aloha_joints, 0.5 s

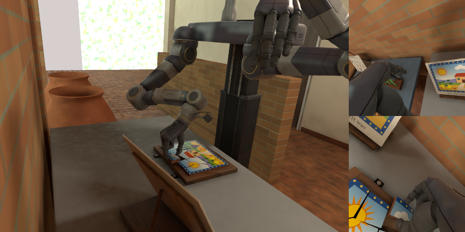R joints 3 47 -98 108 11 -107 102, 320 49 40, 0 -1 -100, 100 -6 0, 19, tips 15 22 124, 15 67 125, 7 45 63, -10 43 56, -22 42 51. L joints 81 103 -43 98 81 -109 44, 402 411 443, 0 0 -100, -87 -50 0, 96, tips 15 12 123, 21 -106 124, 4 -106 125, -13 -107 122, -28 -104 102. Torso joints 582. Base. Camera 829 689 475, -59 -74 -32, -79 61 6
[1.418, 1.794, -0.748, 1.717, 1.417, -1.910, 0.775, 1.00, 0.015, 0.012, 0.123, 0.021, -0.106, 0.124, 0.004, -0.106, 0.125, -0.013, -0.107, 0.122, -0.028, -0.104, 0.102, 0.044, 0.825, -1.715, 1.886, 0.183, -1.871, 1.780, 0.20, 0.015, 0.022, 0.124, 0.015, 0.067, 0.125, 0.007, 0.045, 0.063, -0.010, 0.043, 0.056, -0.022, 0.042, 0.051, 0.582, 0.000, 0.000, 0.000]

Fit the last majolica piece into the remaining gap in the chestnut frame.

[1.417, 1.794, -0.749, 1.716, 1.417, -1.910, 0.775, 1.00, 0.015, 0.012, 0.123, 0.021, -0.106, 0.124, 0.004, -0.106, 0.125, -0.013, -0.107, 0.122, -0.028, -0.104, 0.102, 0.047, 0.817, -1.726, 1.873, 0.174, -1.855, 1.784, 0.04, 0.016, 0.036, 0.121, 0.017, 0.052, 0.121, 0.007, 0.044, 0.064, -0.010, 0.043, 0.056, -0.022, 0.042, 0.050, 0.582, 0.000, 0.000, 0.000]
